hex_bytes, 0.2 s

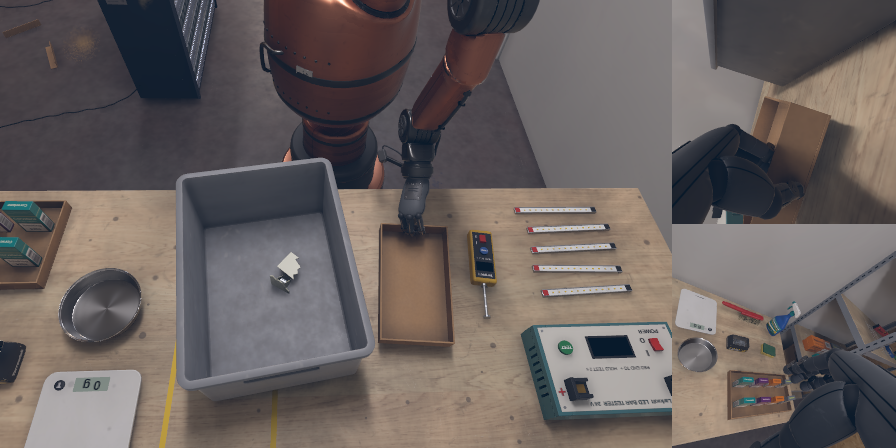R -325 281 587, 0 100 0, -68 0 -74, 81, tips 13 -10 103, 18 89 104, 3 90 105, -11 90 102. L 198 773 469, 26 94 -23, 32 15 94, 0, tips 11 -34 103, 17 -44 105, 5 -42 106, -11 -40 103. Camera 1734, 4 85 53, 100 -5 0

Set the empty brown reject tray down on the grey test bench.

801800800800800800000800800800800800800800800800800800800869839942800800800FF48008008008008008007FF7D981A800800800
